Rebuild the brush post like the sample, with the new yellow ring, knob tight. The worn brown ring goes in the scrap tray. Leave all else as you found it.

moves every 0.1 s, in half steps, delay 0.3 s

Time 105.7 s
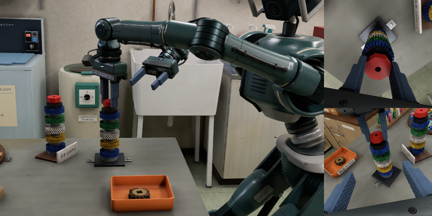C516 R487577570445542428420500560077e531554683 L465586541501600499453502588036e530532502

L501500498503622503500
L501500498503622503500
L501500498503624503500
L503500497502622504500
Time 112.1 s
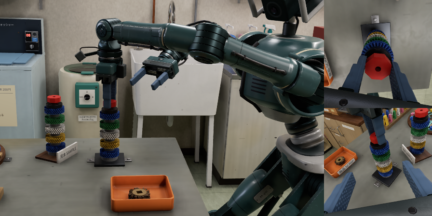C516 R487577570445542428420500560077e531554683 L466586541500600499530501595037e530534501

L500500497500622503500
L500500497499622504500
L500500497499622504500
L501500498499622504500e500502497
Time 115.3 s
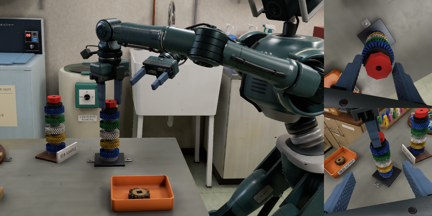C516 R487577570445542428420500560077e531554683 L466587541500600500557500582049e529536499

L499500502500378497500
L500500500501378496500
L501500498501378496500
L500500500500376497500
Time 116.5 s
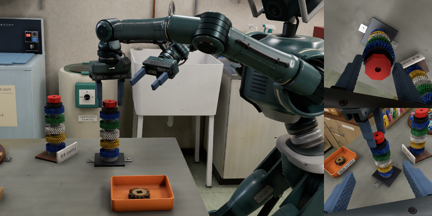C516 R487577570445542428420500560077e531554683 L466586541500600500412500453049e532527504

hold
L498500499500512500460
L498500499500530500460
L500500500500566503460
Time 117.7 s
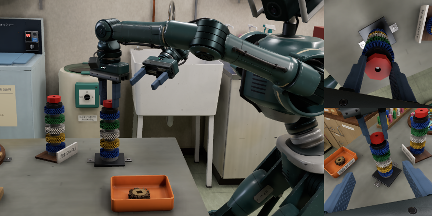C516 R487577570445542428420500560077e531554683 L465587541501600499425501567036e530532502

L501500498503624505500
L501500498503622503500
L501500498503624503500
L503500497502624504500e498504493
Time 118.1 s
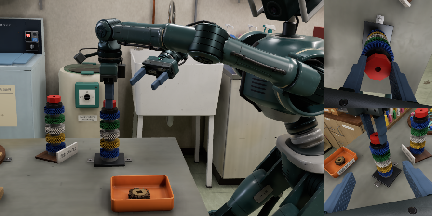C516 R487577570445542428420500560077e531554683 L465587541500600499517501598036e529534500

L503500497502624504500
L501500496500622503500
L501500496501622506500
L501500496501624506500
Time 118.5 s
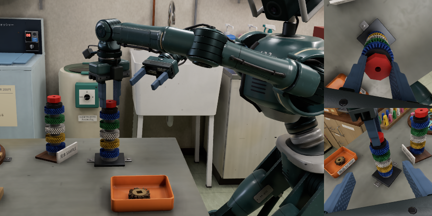C516 R487577570445542428420500560077e531554683 L465587541500600500582500557036e529536500

L501500496501624506500
L501500496501624506500
L499500494502624507500
L498500496502622507500
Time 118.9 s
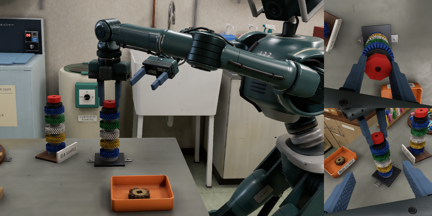C516 R487577570445542428420500560077e531554683 L466587541501600500592499461036e528539500

L498500496502624507500e502500491
L498500496502624507500
L498500496503614505500
L500500497503574503500
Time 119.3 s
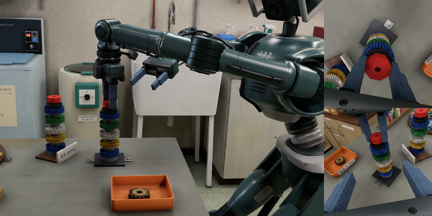C516 R487577570445542428420500560077e531554683 L466587541501600499526499404036e528540500

L500498497503530503500
hold
hold
L500498497502486501513
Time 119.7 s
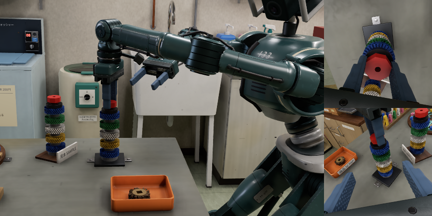C516 R487577570445542428420500560077e531554683 L466587541501600499471499404036e528541499

L500498497502470501500
L500498497503444500500
L500500500501422498500
L499502502501412498500
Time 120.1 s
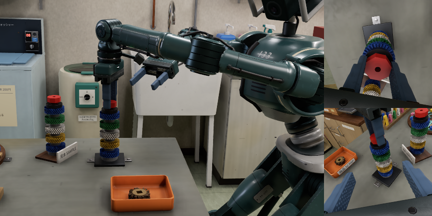C516 R487577570445542428420500560077e531554683 L466587541500600499477499403040e528541499

L499500502501416498500
L500500500501446498500
L500500500
hold
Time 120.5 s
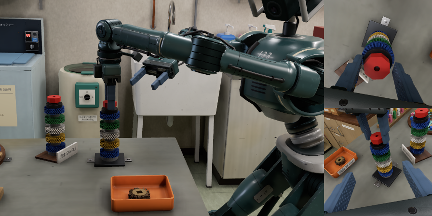C516 R487577570445542428420500560077e531554683 L466587541500600500532500405049e528540498

hold
hold
hold
L500502500
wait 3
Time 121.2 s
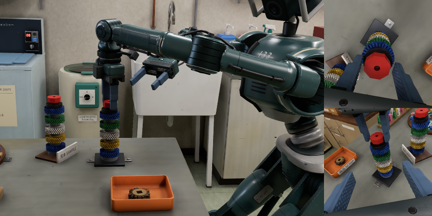C516 R487577570445542428420500560077e531554683 L466587541500600500546500411049e528540498

L500500500500500500460
L500500500500500500460
L500500500500500500460
L501500498498500499461
hold
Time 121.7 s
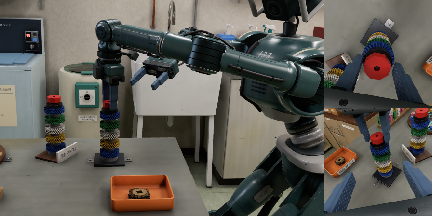C516 R487577570445542428420500560077e531554683 L466587541500600500546500411043e528540498

hold
L501500498500506500500
L501500498500516500500
L503500497499538502500
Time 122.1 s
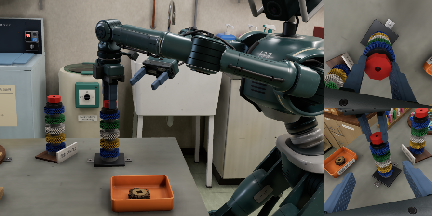C516 R487577570445542428420500560077e531554683 L466587541500600500546500411036e528540499

L501500496500568503500
L501500496500578503500
L501500496500562503500
L500500497499540502500
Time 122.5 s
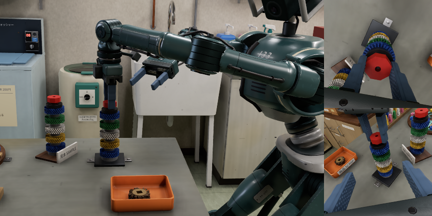C516 R487577570445542428420500560077e531554683 L466587541500600500528500404036e528540499

L503500497
hold
L503500497502508501500
hold
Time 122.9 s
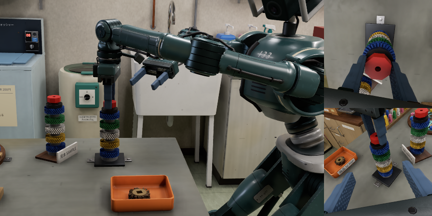C516 R487577570445542428420500560077e531554683 L465587541500600500492500400038e528541499

hold
L503500497500506500522
hold
hold
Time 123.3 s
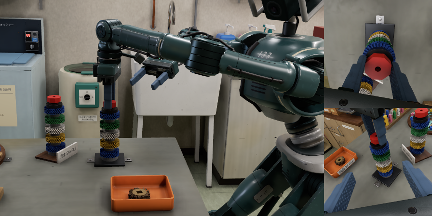C516 R487577570445542428420500560077e531554683 L466587541500600500491500400038e528541498

hold
L499500502
hold
L500492500
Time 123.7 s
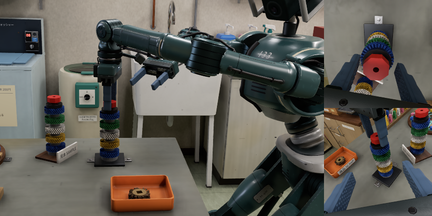C516 R487577569445542428420500560077e530554683 L466587541500600500489500401059e528541498

L500476500
L504452495
L512434489500502500500
L527432470e522460469
L547442448
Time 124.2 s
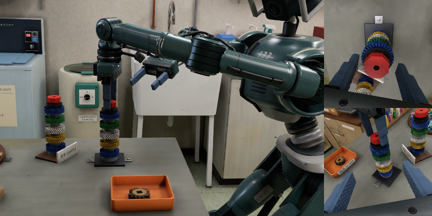C516 R487577570445542428420500560077e531554683 L466584541500600500489500401060e528539499

L561456434
L566462430
L560468438
L543478455
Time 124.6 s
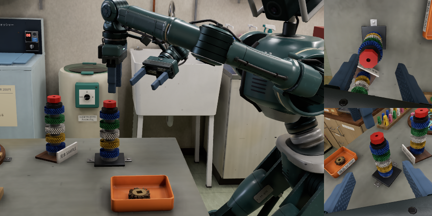C516 R487577570445542428420500560077e531554683 L473571533500600500488499401060e534532487

L524488473
hold
hold
hold
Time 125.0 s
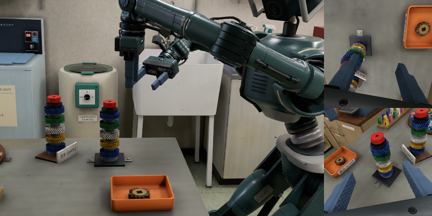C516 R487577570445542428420500560077e531554683 L484565521500600500488500401060e541530475

L500500500
hold
hold
hold
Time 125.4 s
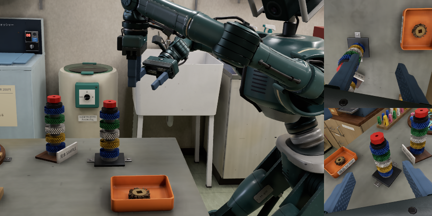C516 R487577570445542428420500560077e531554683 L484565521500600500488500401060e541530475

hold
hold
hold
hold
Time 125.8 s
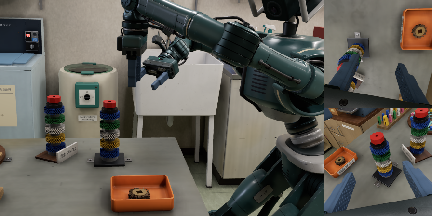C516 R487577570445542428420500560077e531554683 L484564520500600500488500401060e541530475

hold
hold
hold
hold
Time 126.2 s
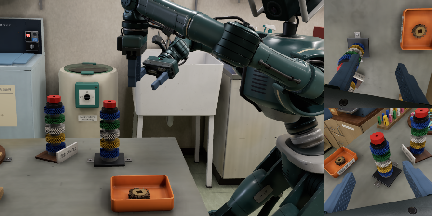C516 R487577570445542428420500560077e531554683 L484564520500600500488500401060e541530475

done
